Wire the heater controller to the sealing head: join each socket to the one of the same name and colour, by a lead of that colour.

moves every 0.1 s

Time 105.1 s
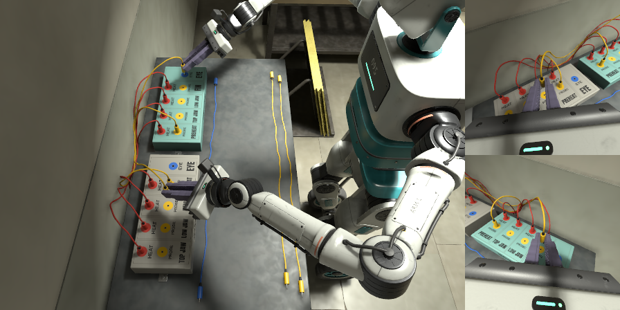C557 R461710477423557471464500593012e573650537 L459709357424557532539500592012e568650292

R494531500e492515495 L494532499e493515507
R495523499e494516495 L495523499e493512506
R497514501e498510498 L497514500
R499504501e499503499
hold
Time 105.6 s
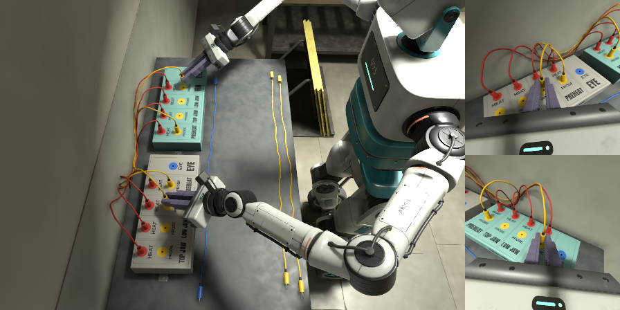C557 R459721477423557471464500593012e570656535 L457720357424557532539500592012e565656294

hold
R499504499 L500505498
R498508499499500501500 L500508498
R498508500 L500509499501500501500
R499509501 L500509500
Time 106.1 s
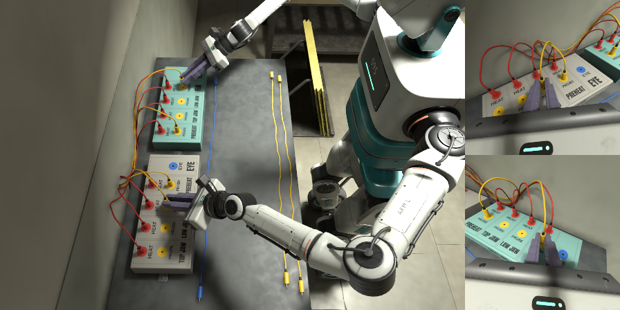C557 R459723477423556470464500593012e570658534 L457723357424557532539500592012e565658294

R500510500 L500510500
R501512500 L501514499
R501515500 L500517499
R501517500 L501518499
R501522501 L501522499
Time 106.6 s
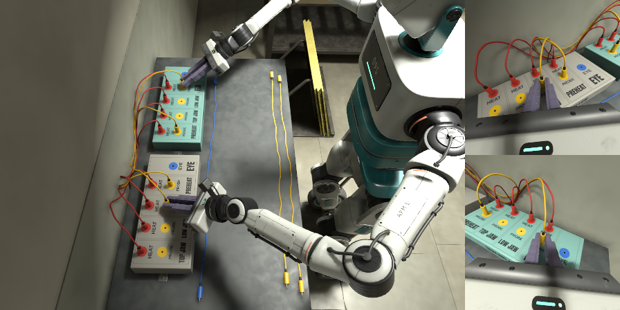C557 R459726477422554470464500593012e570663534 L457726357423554533539500592012e566662294

R502523501 L501526498
R502523501 L502523498
R502522501 L502522498
R501515500 L501516499
R501509500e494486498 L501510499
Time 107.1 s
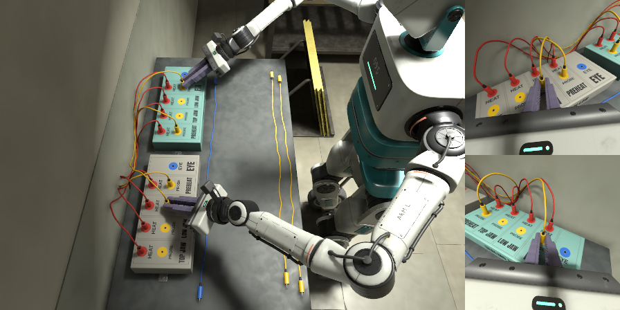C557 R459727477421553469464500593012e571665534 L457727357422553533539500592012e566665294

R501508500e493487497 L500508499
R500507500e495495497
Re499499499
R500507500501500498500
hold
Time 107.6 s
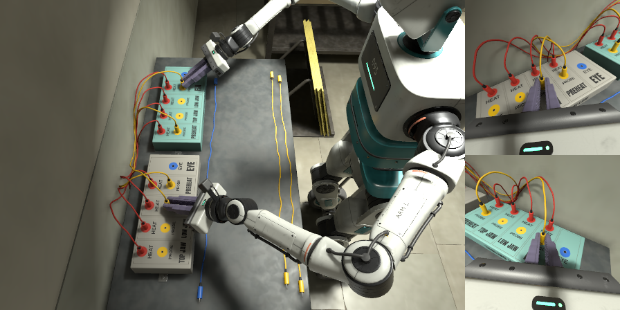C557 R459727477422555470464500593012e570662534 L457727357423555533539500592012e566663294

L500507499
R500503500 L500503499e496492502
R500499500 L500499499e497490501
R500498500
L500498499
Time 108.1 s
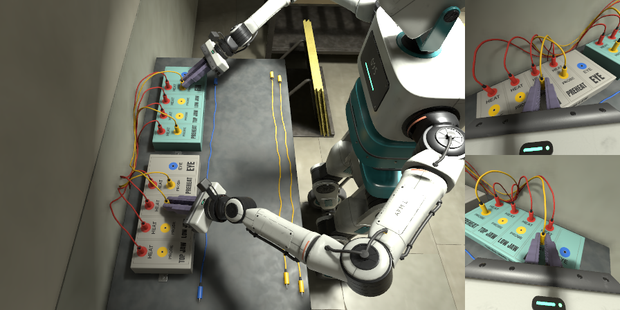C557 R459727477423556470464500593012e569660534 L457727357424556532539500592012e565660294

hold
hold
R500498500500500500510 L500498499500500500510
R500498500500500500509 L500498499500500500509
hold
hold
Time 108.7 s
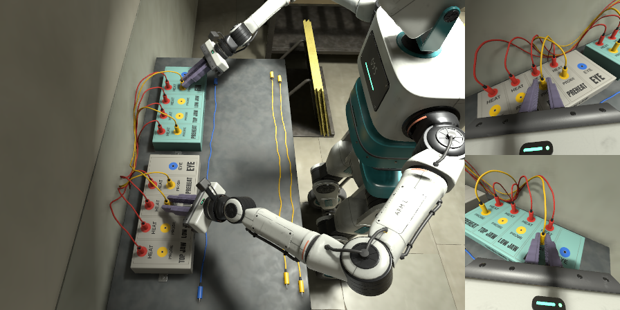C557 R459727477423557470464500593012e569659534 L457726357424556532539500592022e565659294

hold
hold
R504500501501498499500 L503499499499501498500
R509495503502496496500 L509495497497503496500
R513491505503495493500 L513491494496505494500
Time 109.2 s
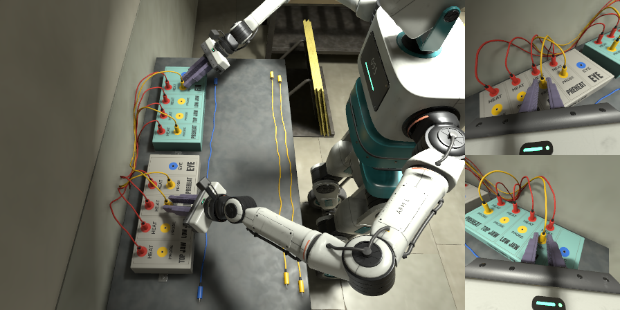C557 R460725477425559469461500592021e569655534 L459725356426559533541501591021e565656294

R514490507504494492500e499459497 L514490491496505492500
R514491508504494491500e500465496 L513490489496505492500
R514490508505493490500e504482501 L513489487494506491500e505477499
R516488508507490488500e507498506 L515488484492508488500e509492495
R517488507508488487500 L516488482491510487500e506501495
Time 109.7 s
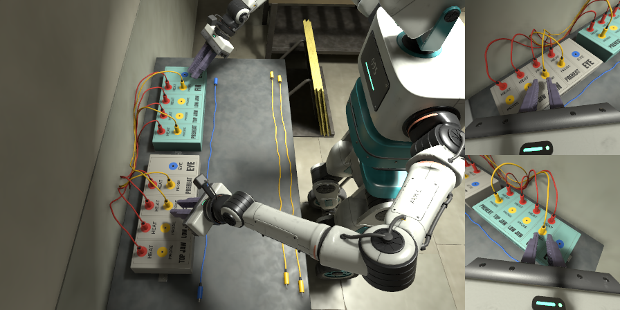C557 R468719482442574466449499586021e571642534 L466719349441574533551503586021e567642293

R515489507508488487500 L515489481491511487500e502498499
R512489507509488487500 L512491478490510488500
R511492508510488488500 L509492477489510489500
R510493507511488488500 L507493477489510489500
R509494507511489489500 L507494476488510490500
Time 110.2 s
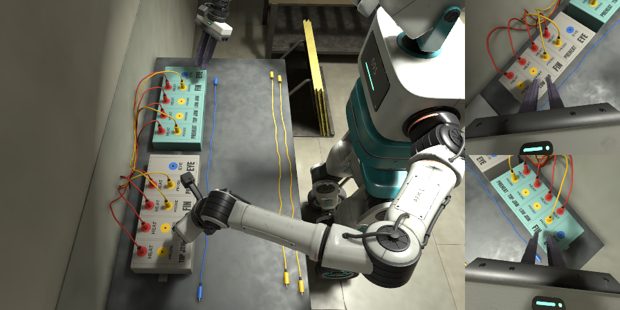C557 R475714485466589469433500574021e566638530 L472714338463589527566505575021e566639295

R508495507511489490500 L507495475487510490500
R508497508512489490500 L507496474487510491500
R508498508513489490500 L507498475487510492500
R509499508513489491500 L507499474486510492500
R509500507513489492500 L507499474486510492500
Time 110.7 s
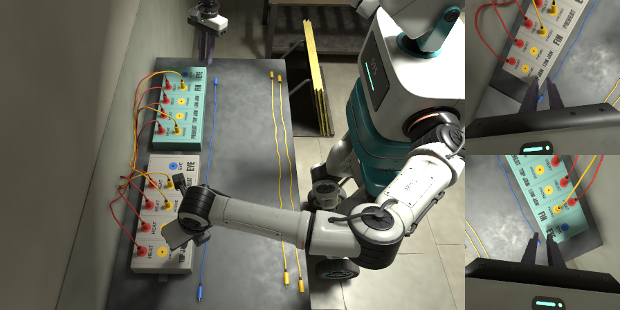C557 R480712490492599487417500556021e557635519 L476712323484598508582509557021e560636301

R508501508514489492500 L507500475486511493500
R508502508514489493500 L507502475486511494500
R509504507514489493500 L507504475485510494500
R508507507514489494500 L506507477485510495500
R507511506515489495500 L505510480485511496500
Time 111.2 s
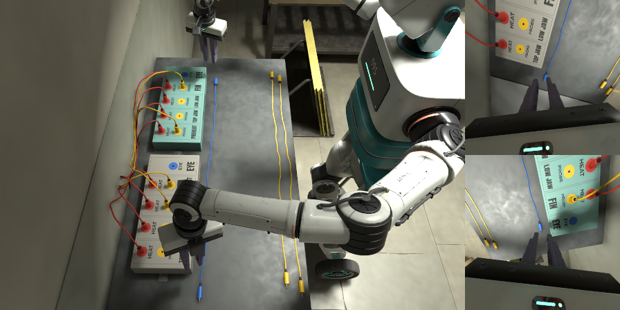C557 R484713493504599511408500539021e551633508 L480713310495599485592511538021e556635306

R506516505515489495500e491507485 L505515482485511496500e497506503
R505520504515489496500e491511485 L505519485485511497500e495513500
R504524503515489497500e491515486 L503524489485511498500e495514501
R504527503515489497500e491519486 L502527491485511498500e495514503
R502528502514489498500 L502528494486510499500e493517504
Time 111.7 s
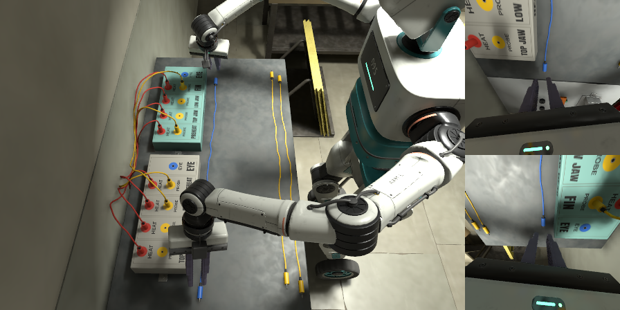C557 R487723496507592540402500518021e546640500 L482723302494591459598513514021e554641307

R501527501512491499500 L502527496488509499500e494516504
R501523500509493499500e495519490 L501523498491507500500
R500518500507495500500e497520495 L500518499493505500500
R500511500504497500500e498511496 L500511500496503500500e499509501
L500503500
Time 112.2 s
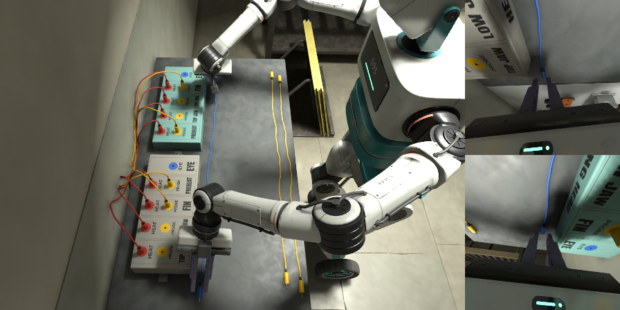C557 R488736496502582557400500504021e543649495 L482736300488581443599513497021e551647309

R500500500 L501501499500500500500
hold
hold
hold
R500505500 L500505501
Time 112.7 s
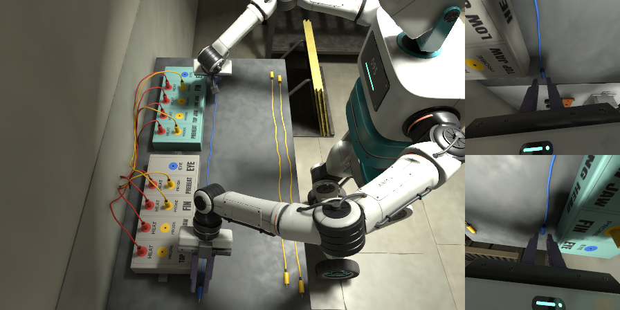C557 R488736496502582557400500504021e543649494 L483736300488581443599513497021e551648309

R500510501 L500511501
R499513501 L501513500
R500512500 L501512500
R501509499 L500509500
R500505500 L500506500
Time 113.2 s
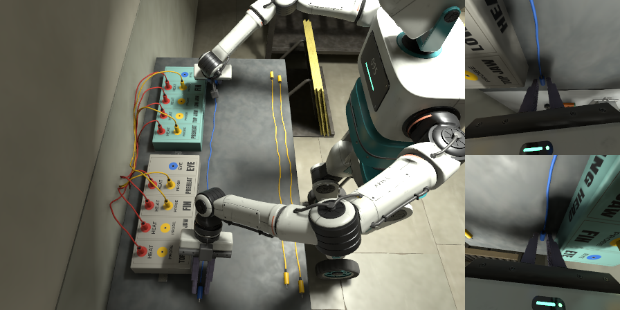C557 R488742496502582557400500504021e543652493 L483742300488581443599513498021e550651310

R500503500
R500501500500499500500
hold
hold
R500500500500500500479 L500500500500500499479
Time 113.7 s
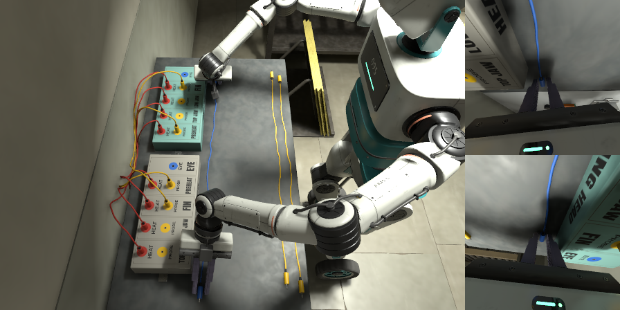C557 R488743496502582557400500503021e543653493 L483742300488581443599513497021e550651310

hold
hold
hold
hold
hold
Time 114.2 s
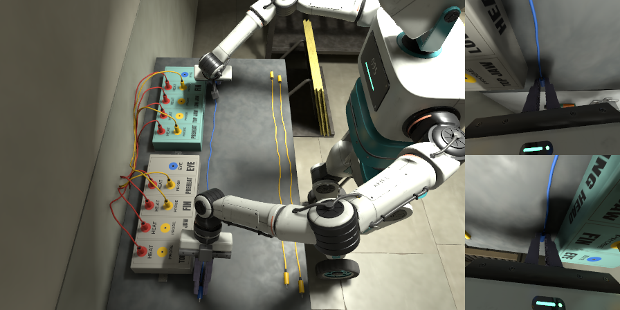C557 R488743496502582557400500503013e543653493 L483742300489581443599512498012e550652310

R500494499499502500500 L500494501501499500500
R500484498496504500500 L500483502504496500500
R500473497492506501500 L500473504508494501500
R500465498489508501500 L500466506511492501500
R500461498487510501500 L500462508513490501500
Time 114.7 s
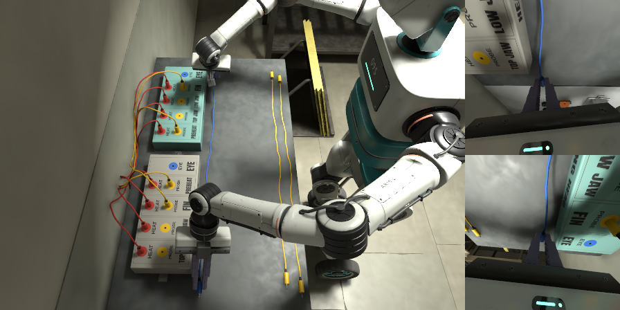C557 R488734495504587550400499510013e545646499 L483734302491586449599513505012e553646307

R500461499486511502500 L500461509514489501500
R500462500485511503500 L500462510515489502500
R500464501485511503500 L500464511515489502500
R500467501486511504500 L500467512515489503500
R500469502486511504500 L500470512514489504500
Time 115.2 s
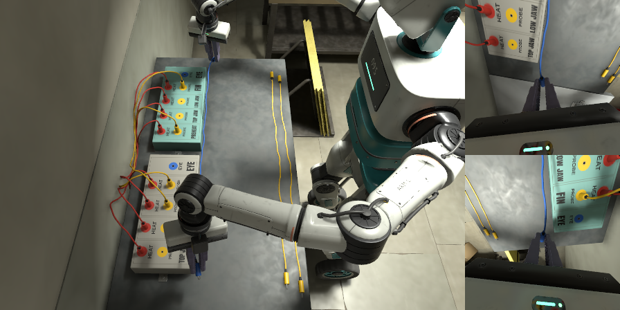C557 R487711495506598520405499532013e552637511 L483711308496597477594511531012e557640303

R500471502486511505500 L500471512514489504500
R498473503486511506500 L499473512514489505500
R496475502486511506500 L496475512514490506500
R493477501487511507500 L493478512514490506500
R490480500487511508500 L491480511514490507500
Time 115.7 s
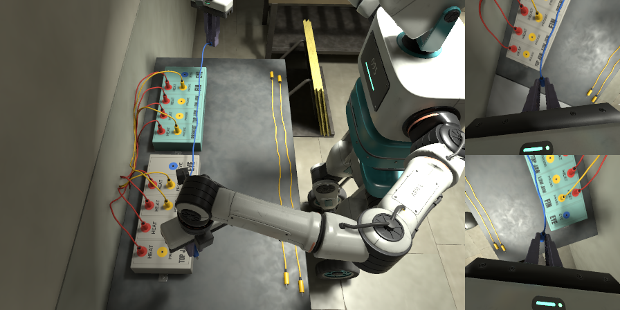C557 R486698496497600496413500550013e560634523 L482698314489599500586509550012e562637298

R488483499487511508500 L489483510513490507500
R485485499488511509500e513499513 L486485510513490508500
R482488498488511509500 L483488509512490508500
R480490497488511510500 L480490509512490509500e506501495
R477492497489511511500 L478492509512490510500
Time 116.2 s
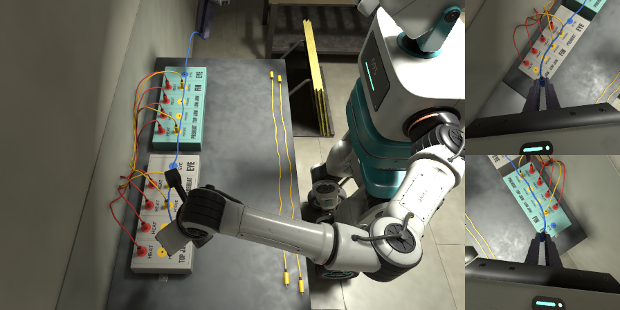C557 R477689495475593473427500569013e567635529 L473689320471593522572505570012e566638295

R475493495490511511500 L476494508512490511500
R472496494490511511500 L474496507511490511500
R470498494490511512500 L472498508510490511500
R469499495491511513500 L470498512510491512500
R468499495491511513500 L469499518510491512500
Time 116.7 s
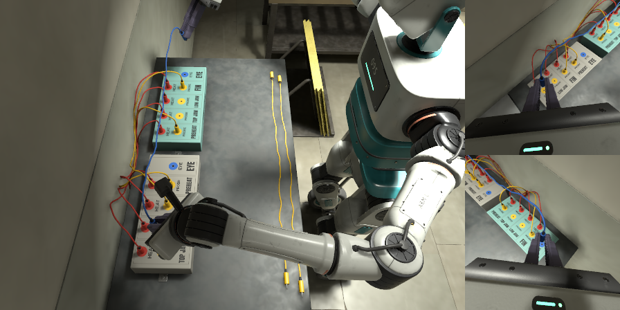C557 R461687493449579465443500582013e569640532 L458687326448579533556502583012e567642293

R467500495492511513500 L468500524509490512500
R467501497493511512500 L468501533507491512500
R469503498494509511500 L471502541506492511500
R474504500496507509500 L475503547505494509500
R479504501497505506500 L480505550503496506500e482495519
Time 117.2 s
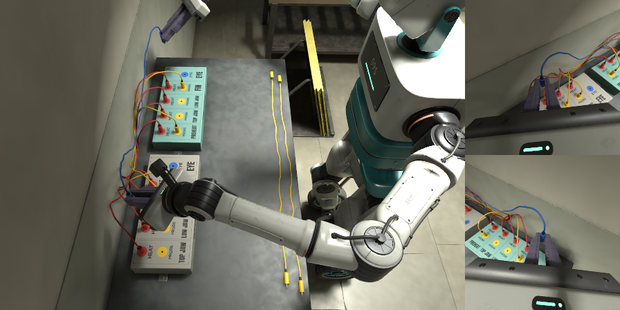C557 R444688491428562468459500591013e566645531 L442688345429562533542500591012e561645298

R485505503498503504500 L485505552502498504500e479493523
R489505503499502503500 L490504552501499503500e480493524
R496506503500502502500 L498506552501498502500
R505507503500502502500 L506507551501498502500
R518507504499501502500 L518507546
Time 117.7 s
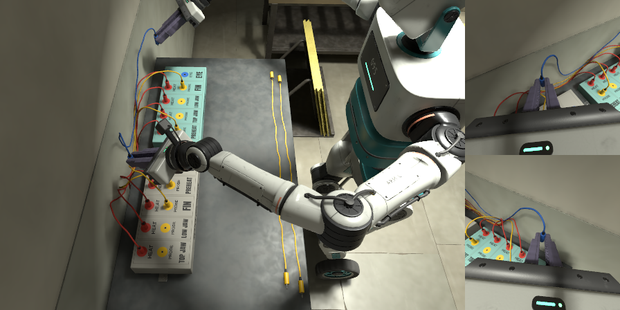C557 R440691493424557470464500593013e565648530 L439691374425557532539501592012e551642310

R531507503e524495521 L532508538
R540511501 L541511530501500500500
R543517500500500500500 L544516523
R535528500 L534526516
R519541500 L518540510e498523500
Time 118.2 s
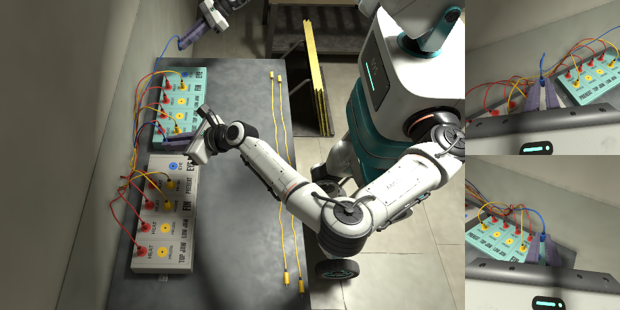C557 R458697494422556471464500593013e580647541 L458698389424557532539500592012e552647308

R505547500 L504546505e496525503
R496543499e489512494 L497543502e496526506
R494533500e488509493 L495534500e496521507
R495524500e490507494 L495524500e497514506
R497516501 L496516499500500501500e498510504
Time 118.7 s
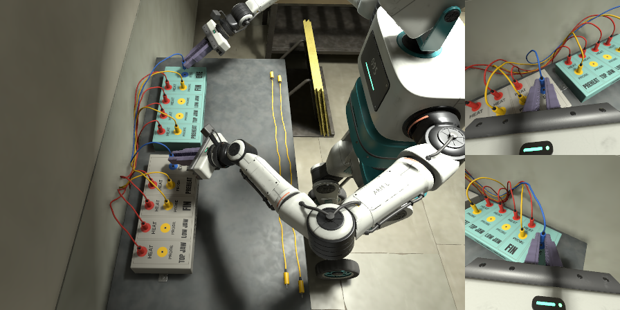C557 R460719494423556470464500593013e576654539 L459719391424557532539500592012e550658311

R498506500 L498506500
L500501500
hold
R500500501
hold
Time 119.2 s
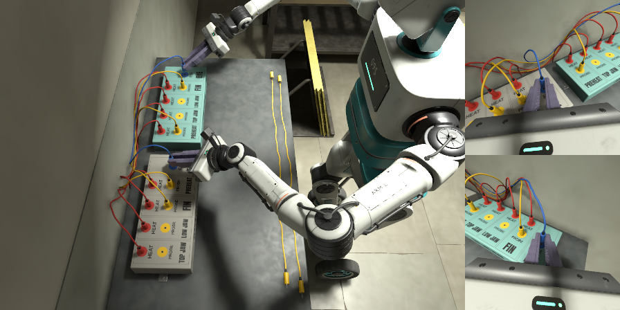C557 R459722494423556470464500593013e575655539 L458722391424556532539500592012e550660311

hold
R500503500 L500503500
R500506500 L500507500500499499500
R500508500 L500509500
R500508500 L500508500500500500500
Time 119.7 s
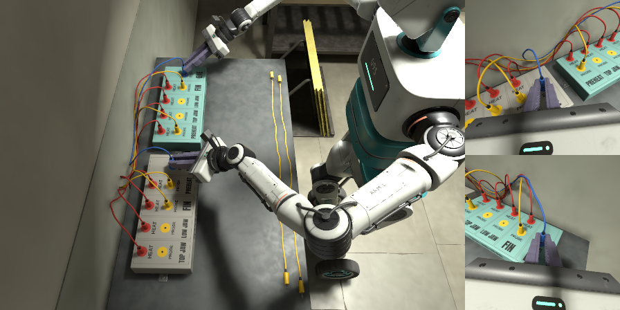C557 R459725494423556470464500593013e575656538 L458725391424557532538500592012e550661312

R500510500 L500509500
R501511500 L501512499
R501515501 L501516499
R501518501 L501521499
R501521501 L502526499
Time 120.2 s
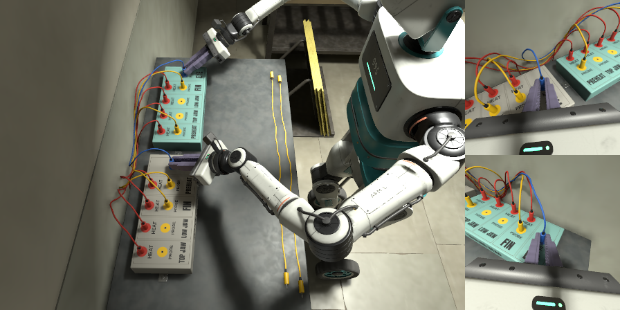C557 R459727494421554469464500593013e575659538 L458726391422553533539500592012e551665311

R501521501 L503526499
R502522501 L503526499
R502521501 L502521500
R501515501 L501515500e497492502
R501509501 L501509500e496487502
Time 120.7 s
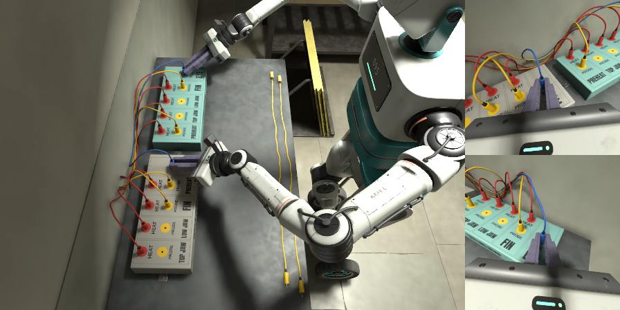C557 R459727494421554469464500593013e575660538 L458727391422554533539500592012e551666311

R501507501 L501507500e497491502
hold
R501507501501501497500
hold
hold
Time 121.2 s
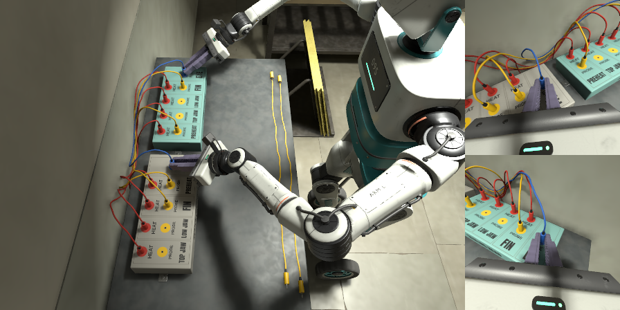C557 R459727494422555470464500593013e575659538 L458727391423555532539500592012e550664312

R501502501 L500502500
R501498501 L500498500
Re497492499 L500497500
R501497501
hold
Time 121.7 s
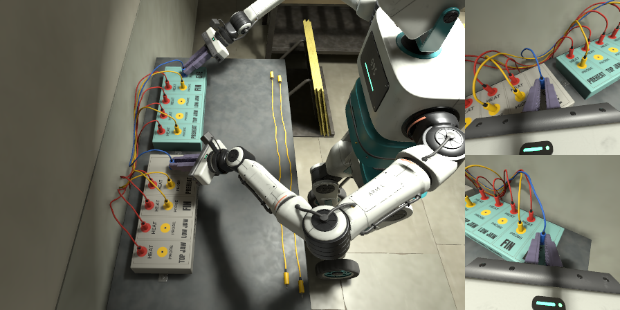C557 R459727494423557470464500593013e574657538 L458727391424557532539500592012e550663312

hold
R501497501500500500510 L500497500500500501510
R501497501500500500509 L500497500500500501509
hold
hold
hold
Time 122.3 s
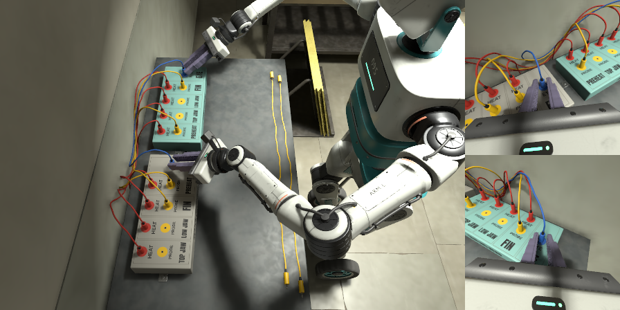C557 R459726494423557470464500593022e575656538 L458726391424556532539500592022e550662312

hold
R503499501501499499500e501497501 L504499498500501498500
R509494504502497496500e505490504 L510494496498503495500
R515490506503494493500e509490507 L515490492497506493500
R522487506505491490500 L522488487495508490500
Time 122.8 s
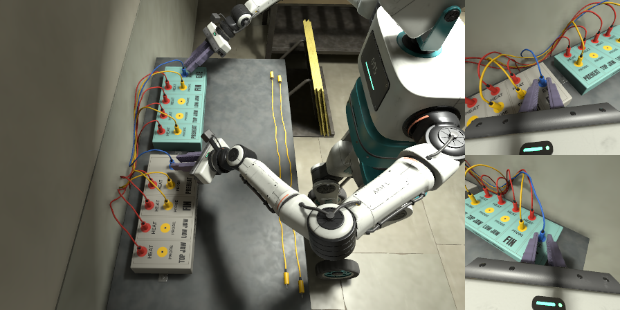C557 R463724496428562469460500592022e577653540 L462724389429562534543500590021e551656309

R527486506506490488500 L527487481493510488500
R530485507507489487500 L530487477492511487500
R533487506508488487500 L532488474492511487500
R534488505508488487500 L533489471491512487500
R534490506509488487500 L535491469490512487500
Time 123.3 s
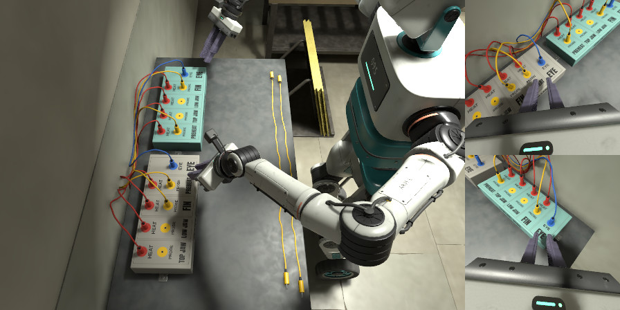C557 R480716499452581465442500581022e583648543 L478716376452580535560501580021e559637301

R533492505510488488500 L536492467490512487500
R534494505511489488500 L536493465490512487500e517493487
R535495505512489489500 L536495463489512488500e515493490
R535496505512489489500 L536497463488512489500
R535499505512489489500e499490498 L536499462487512489500
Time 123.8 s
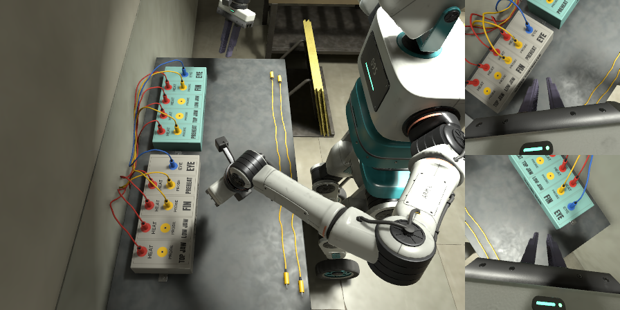C557 R499713501478594476425499567022e585644543 L497713356478594526577500564021e570634293

R535501504512488490500e499490498 L536501462487512489500
R535502504513488491500 L536503462486511490500
R535504504513489491500 L536505461486511491500e512505491
R535506504513489492500 L536506461486512491500e513507490
R535508504514489492500 L536508461485512492500
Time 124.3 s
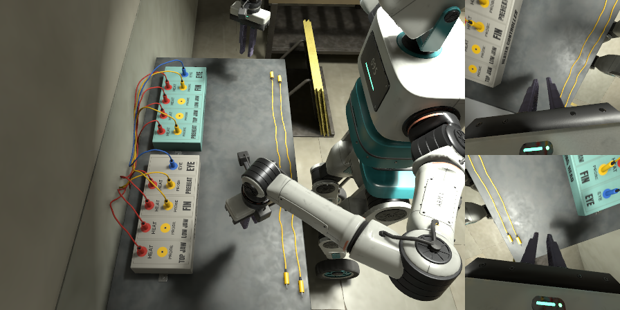C557 R517714503496600494414499550022e585640543 L515714338496600507588500548021e577635288

R535509504514489493500 L535510462485511493500
R533512503514489494500 L533512465485511494500e513511491
R530514503514489494500 L530514468484512494500e507513494
R526516503514488494500 L525515472484512495500e504510496
R522517502515488495500 L521517477485511496500e501509498
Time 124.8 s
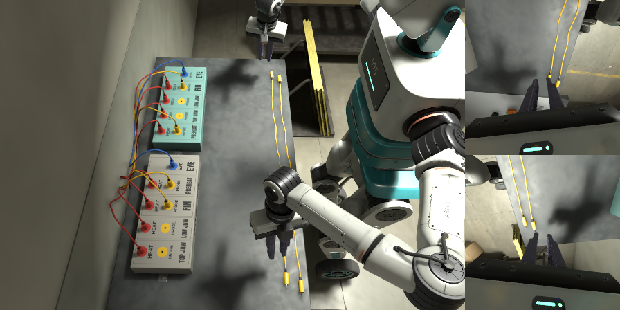C557 R536721505507597524404500528022e582639541 L534721317506597475597501524021e583640283

R518519502515489497500 L518519482485511496500e494510501
R514521501515489497500 L514521485484511497500e487506505
R510522500514489498500 L510521490485511498500e483505507
R506520500512491499500 L506520494488509499500e482511509
R504516500509493499500 L504517497491507499500e484511508
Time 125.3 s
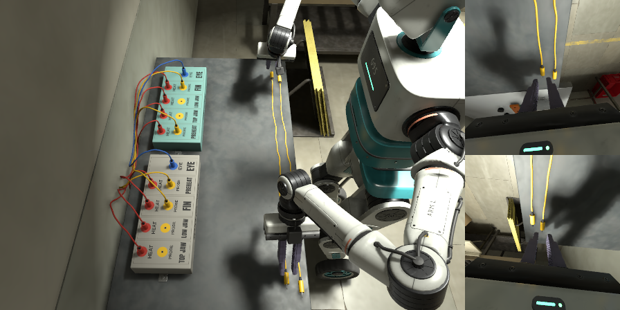C557 R543732505503586551400499507022e568641532 L541732310502586449600500504021e577645286

R502513500507494499500 L502513498493506499500
R501508500504496500500 L500508500495504500500
R501504500
R500501500500500500500
hold
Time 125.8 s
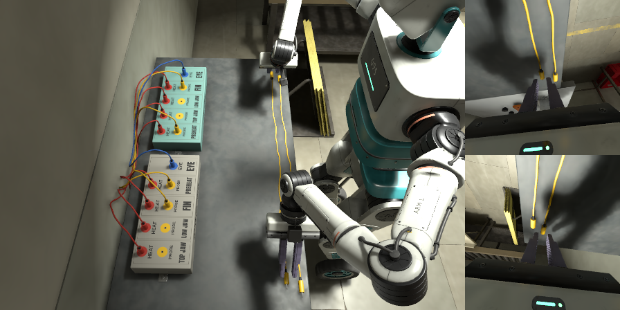C557 R544736505500582557400500501022e564643529 L541736309499582442600500498021e572647289

hold
R499505500500501500500 L500506499
R499511500 L500512499500499501500
R500513500 L500514500
R500512500 L500512500
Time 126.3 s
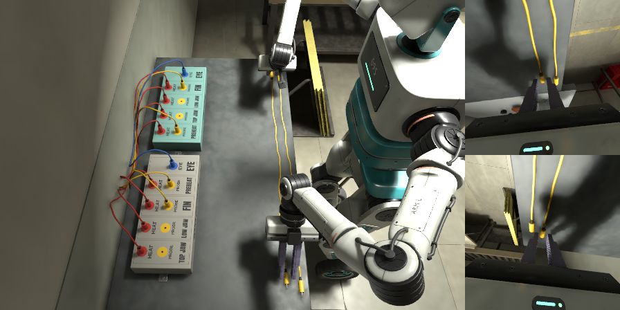C557 R543740505501582557400500502022e563645528 L541740309499582442600500499021e571649289

R500509500 L500508500
R500506500 L500505500
L500503500e501504499
Le502503498
hold
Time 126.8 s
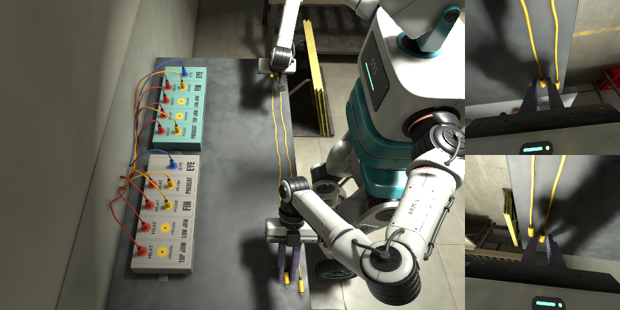C557 R543743505501582557400500502022e562647527 L541743309499582442600501499021e571651289

hold
R500500500500500500478 L500500500500500500479
hold
hold
hold
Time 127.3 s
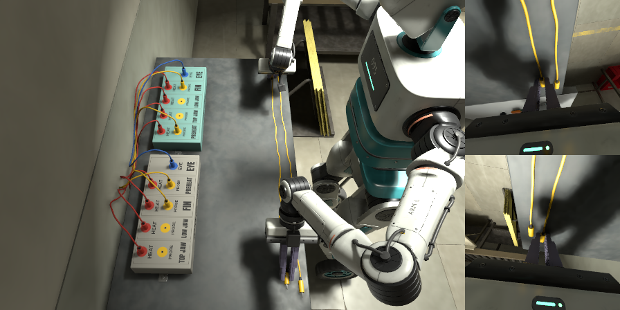C557 R543743505501582557400500502012e562647527 L541743309499582442600501499012e571651289

hold
hold
R500498500500501500500 L500498501501499500500
R499489499497503500500 L499489502503498500500
R498478497494505500500 L498478503506496500500
R495469496491507500500 L495469504510492500500
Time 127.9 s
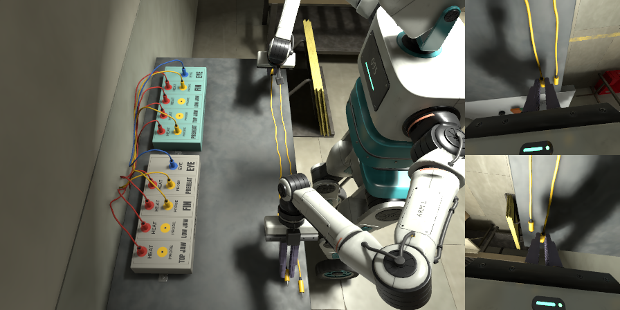C557 R543736504504586552400500508012e565644530 L540736310502586449600501504012e574649287

R491464496488509501500 L491463504512490501500
R486462495486510502500 L486461505513490501500
R482461495486511502500 L483462505514489502500
R479463495486511502500 L478464505514489503500
R476466494486511503500 L475465505514489504500
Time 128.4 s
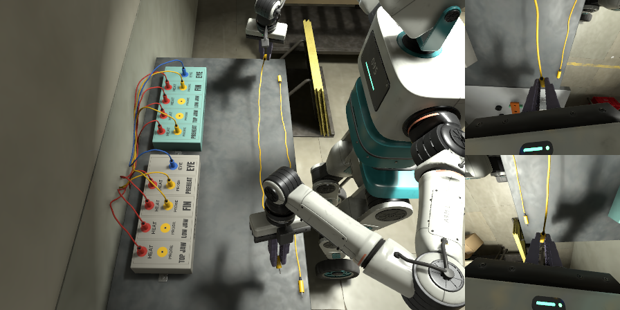C557 R533715502508596525404501527012e578638539 L531715313506596474597500525012e584644282

R473468495486511505500 L473467505514489504500
R471470495486511506500 L471470505514489505500
R469472495486511506500 L469472505513489506500
R467474495487512506500 L467474505513489506500e495490504
R466476495487512507500 L466477505513489507500
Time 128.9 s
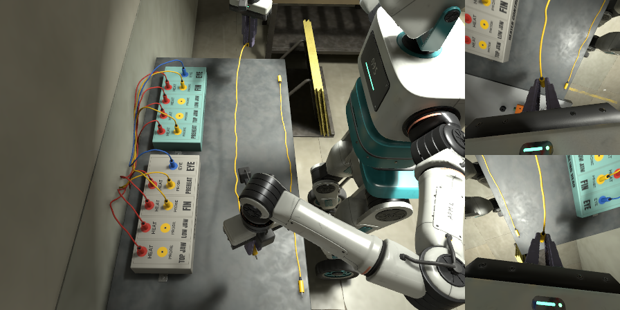C557 R516699499500600498412500548012e581636540 L514699316499600502589500545012e583640284

R465479495487511508500 L465479505513489508500
R465482495488511508500e498497498 L464482505513489508500
R463484494488511509500e498497498 L463484505512488509500
R461485494488511510500 L461486506512488510500
R461489494488511510500 L460488506512489510500
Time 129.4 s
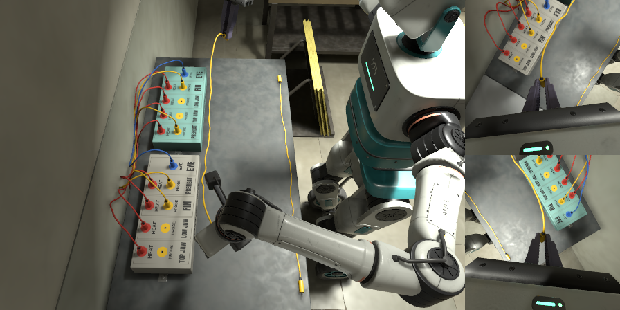C557 R496690496481595477424500565012e579635539 L493690319481595524577500563012e579639286

R460491494489511511500 L459491506511489510500
R459493494489512511500 L458493506510489511500
R457495493490512512500 L457495506510489512500
R456497493490511512500 L457496507510489512500
R456498491491511512500 L456498506510489512500
